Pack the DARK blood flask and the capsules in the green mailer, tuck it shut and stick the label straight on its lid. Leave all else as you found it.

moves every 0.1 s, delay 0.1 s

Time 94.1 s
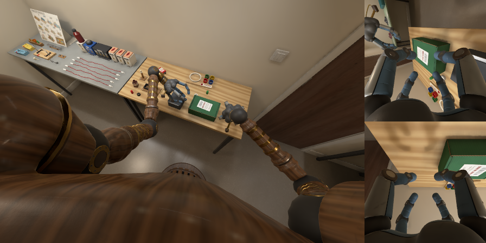C564 R588694363523581554457458580069t500456678i545500679m500544678r456500678e634648242 L505695399575557467435558452070t500545679i544500679m500455679r455500679e452661318

R499499499
hold
hold
hold
hold
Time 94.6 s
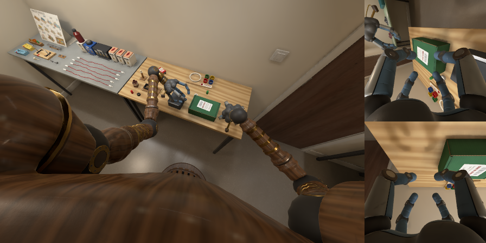C564 R588694363523581554457458580069t500456678i545500679m500544678r456500678e634648242 L505695399575557467435558452070t500545679i544500679m500455679r455500679e452661318

hold
hold
hold
hold
hold
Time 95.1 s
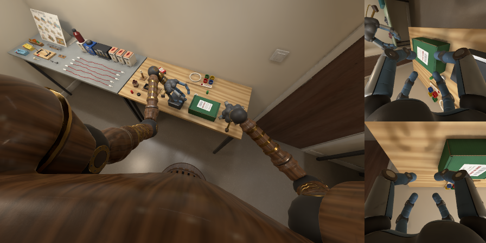C564 R588694363523581554457458580069t500456678i545500679m500544678r456500678e634648242 L505695399575557467435558452070t500545679i544500679m500455679r455500679e452661318

done
